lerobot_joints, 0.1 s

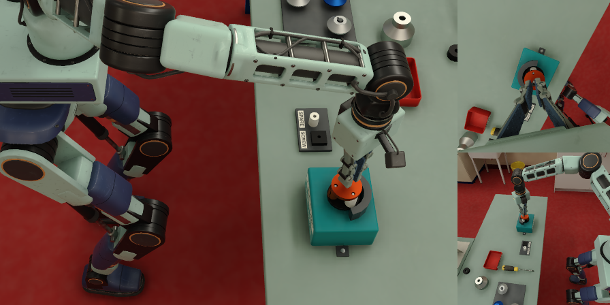R joints 60 63 64 76 -56 75 -123, 561 -272 909, -1 0 -100, -80 -60 1, 9. Torso joints 341. Base. Camera 337 -857 1891, 1 54 -84, 100 0 1
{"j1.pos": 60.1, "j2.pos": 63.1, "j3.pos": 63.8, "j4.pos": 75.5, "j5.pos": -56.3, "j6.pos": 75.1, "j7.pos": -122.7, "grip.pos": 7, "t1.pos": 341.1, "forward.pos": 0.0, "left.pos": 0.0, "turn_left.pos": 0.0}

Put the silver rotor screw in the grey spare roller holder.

{"j1.pos": 59.8, "j2.pos": 60.7, "j3.pos": 63.2, "j4.pos": 76.9, "j5.pos": -54.0, "j6.pos": 74.6, "j7.pos": -113.9, "grip.pos": 0, "t1.pos": 341.1, "forward.pos": -0.1, "left.pos": 0.0, "turn_left.pos": 0.0}
